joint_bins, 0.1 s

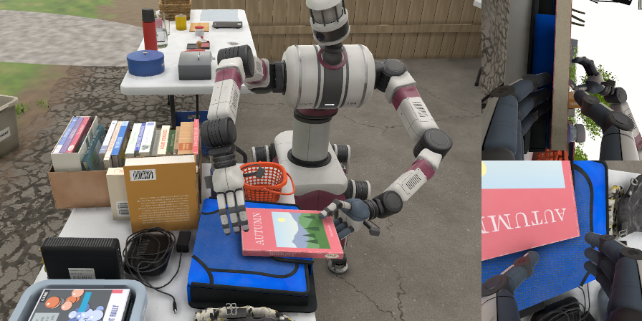R joints 159 18 3 52 6 -47 -17, 895 -364 119, 44 17 -88, 90 -8 43, 64, tips 0 -42 145, 23 40 146, 0 40 146, -23 40 146. L joints 102 15 96 64 20 -21 48, 828 -126 58, 42 -91 6, -3 5 100, 32, tips 0 26 144, 23 -23 146, 0 -23 146, -23 -23 146. Torso joints 21. Camera 1839 -406 838, -87 5 -49, 5 100 0

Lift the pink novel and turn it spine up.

132 128 128 127 128 122 129 130 128 128 128 128 128 128 128 128 128 128 128 128 129 128 127 127 128 126 129 48 128 127 128 128 129 128 128 129 128 128 129 128 128
